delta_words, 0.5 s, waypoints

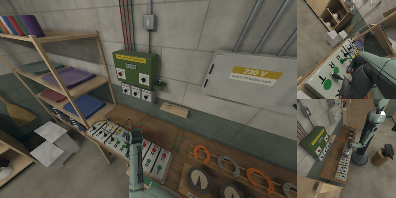R -164 742 405, 13 96 25, -89 0 46, 10, tips 22 35 129, 23 77 131, 8 52 89, -13 49 80. Base. Head -62 38. Camera 839, 0 62 79, 100 0 0

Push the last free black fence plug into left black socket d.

R left 7 down 36 near 6 tipnear 13 cw 3 tipleft 7 open 1t500500500i500500500m500500500r500500500 B500500500
